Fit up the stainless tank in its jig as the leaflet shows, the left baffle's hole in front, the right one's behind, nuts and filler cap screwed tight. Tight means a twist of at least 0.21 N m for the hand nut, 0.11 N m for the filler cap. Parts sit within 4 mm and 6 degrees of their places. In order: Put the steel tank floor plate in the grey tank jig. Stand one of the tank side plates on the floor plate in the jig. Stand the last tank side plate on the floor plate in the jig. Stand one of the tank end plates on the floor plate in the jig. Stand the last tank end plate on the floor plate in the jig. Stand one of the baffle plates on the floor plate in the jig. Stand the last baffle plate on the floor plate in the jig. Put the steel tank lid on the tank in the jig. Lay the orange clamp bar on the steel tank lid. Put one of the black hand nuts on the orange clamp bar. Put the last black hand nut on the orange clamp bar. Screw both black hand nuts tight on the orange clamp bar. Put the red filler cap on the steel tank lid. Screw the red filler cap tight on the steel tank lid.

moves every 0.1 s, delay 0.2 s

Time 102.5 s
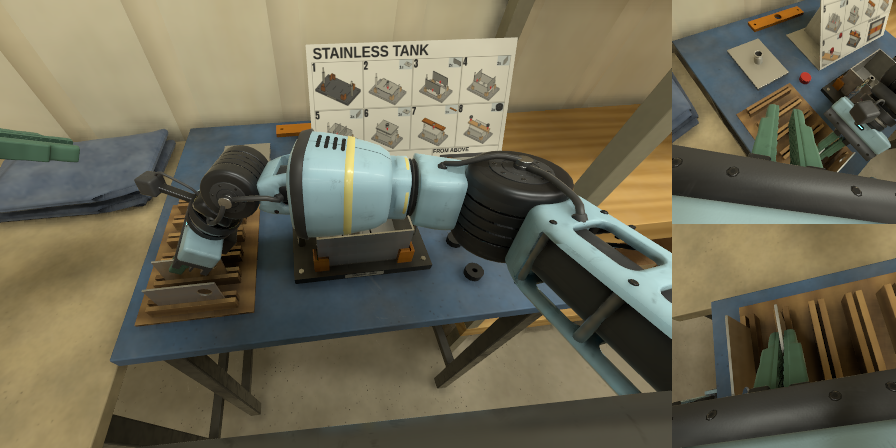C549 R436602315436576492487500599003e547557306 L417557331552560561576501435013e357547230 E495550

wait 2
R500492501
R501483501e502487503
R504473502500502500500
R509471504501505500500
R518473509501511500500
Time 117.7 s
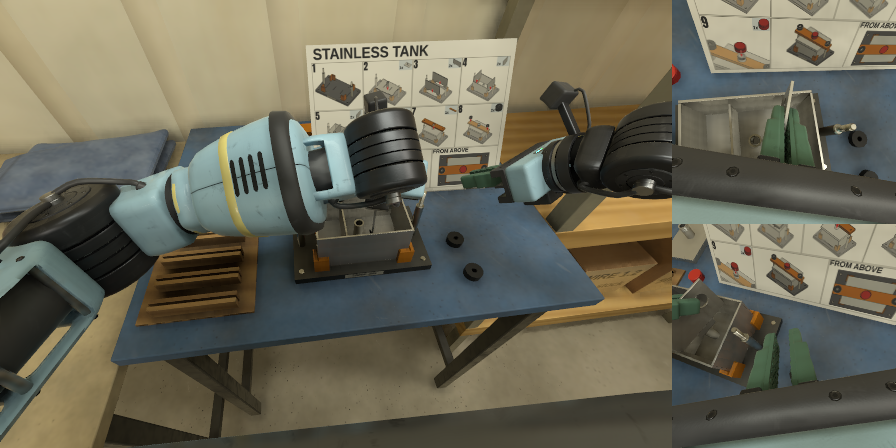C549 R556580344458568560582500557013e640540263 L519585343511576564598501482003e439560297 E495550

L498507500500488500500e508489502
L498507500500489500500e508488502
L498507500500490500500e508490501
L498508500500492500500e507495500
L499510499500495500500e504501500
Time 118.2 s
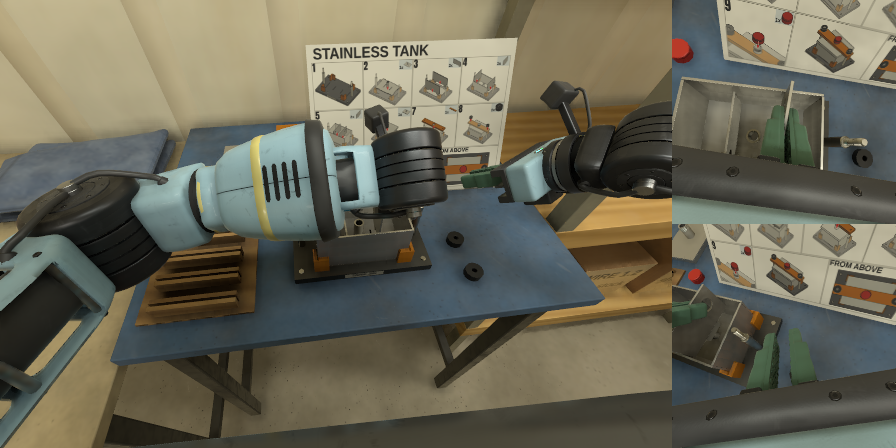C549 R556580344458568560582500557013e640540263 L519589344498576566600500503003e444556297 E495550

L500514499e502506499
L500515500
L500512500
L499508500
L500502500
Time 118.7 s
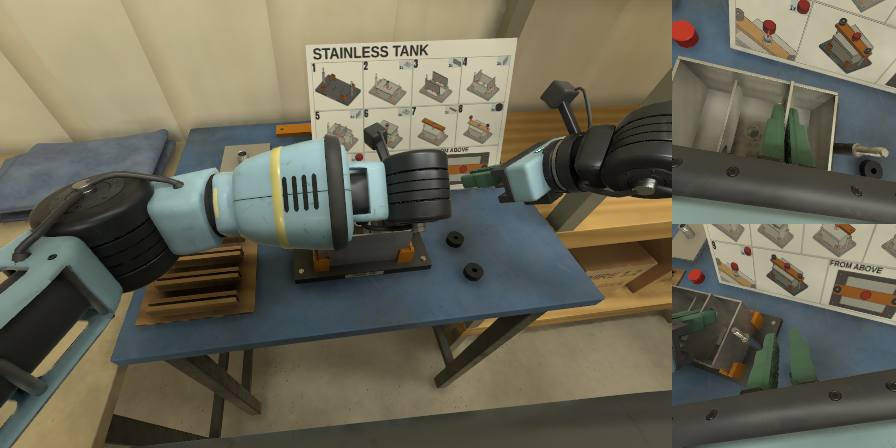C549 R556580344458568560582500557013e640540263 L518595344493575565599500511003e446557297 E495550

hold
hold
L500501499
L500503499
L500505500
L500505500
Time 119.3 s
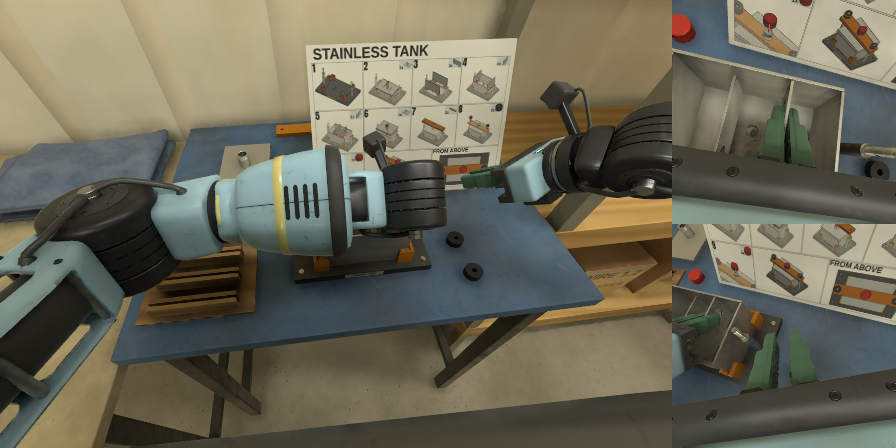C549 R556580344458568560582500557013e640540263 L518598344493576565599500511003e446558297 E495550

L500505500
L500505500
L500506500
L500506499
L500504499
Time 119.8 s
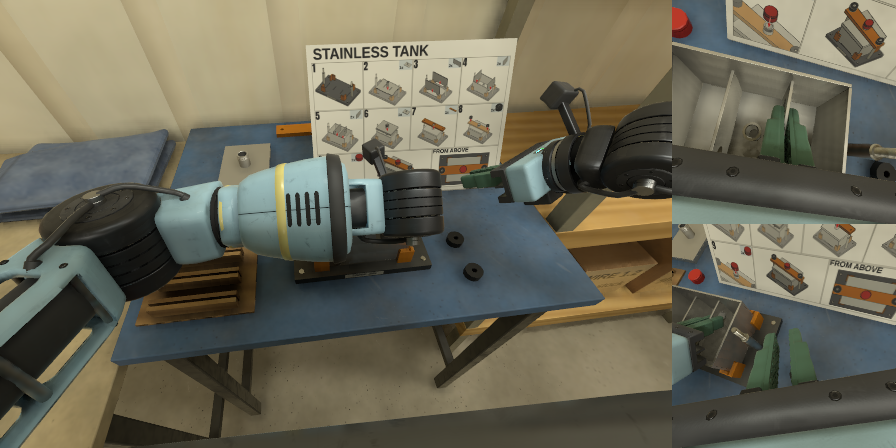C549 R556580344458568560582500557013e640540263 L518601344493576565599500511003e446560297 E495550

hold
hold
L500502500500500500515
L500502500500500500510
hold
R500500500
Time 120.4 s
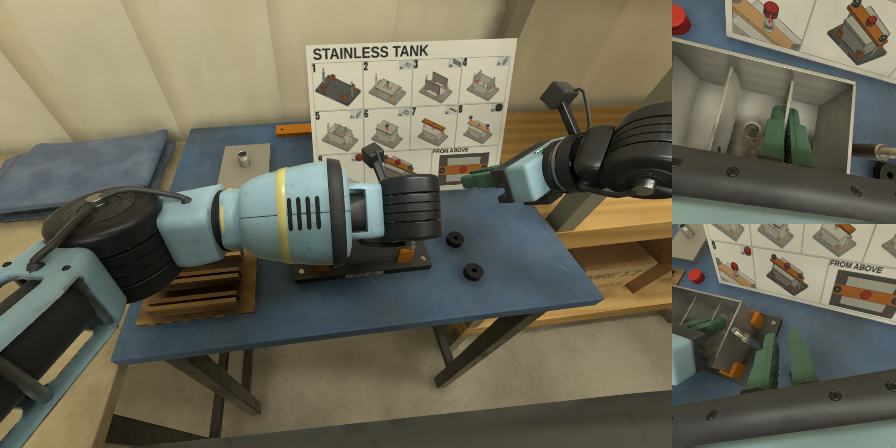C549 R556580344458568560582500557013e640540263 L518602344493575565599500511009e446561296 E495550

hold
hold
L501491498
L501481496
L499472495e498475505
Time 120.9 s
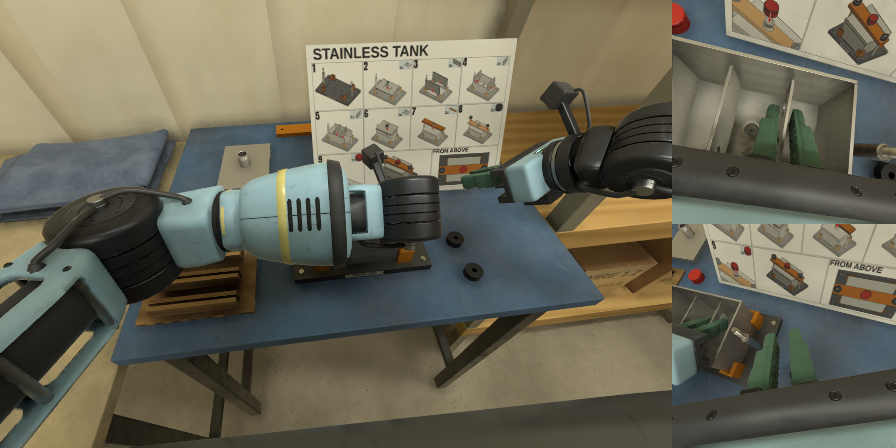C549 R556580344458568560582500557013e639540263 L518602343493575565599500511013e446561296 E495550

L495467496500500500540e494469506
L481470506502500501500e482476504
L466479517503500501500
L456490526504500500500
L454498530505500500500
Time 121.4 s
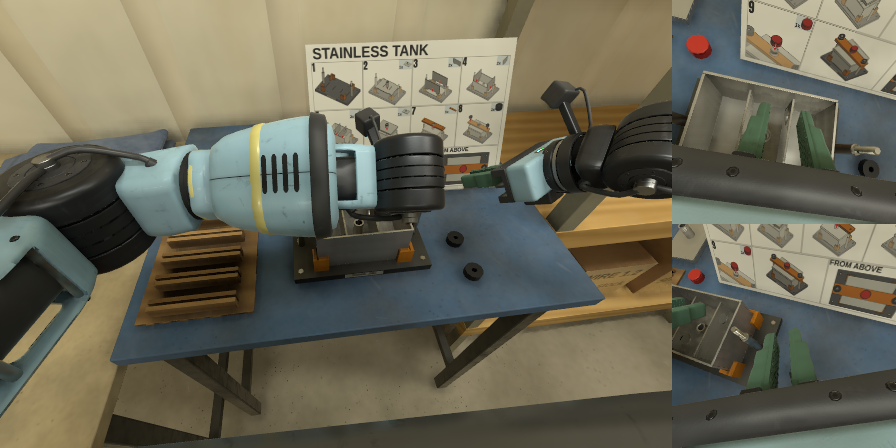C549 R556580343458568560582500557013e639540263 L512587344492574567599501511037e442550298 E495550

L454501531505500501500
L454501530505500501500
L453502530505500501500
L453502530505500501500
L453502530505500501500e469499490
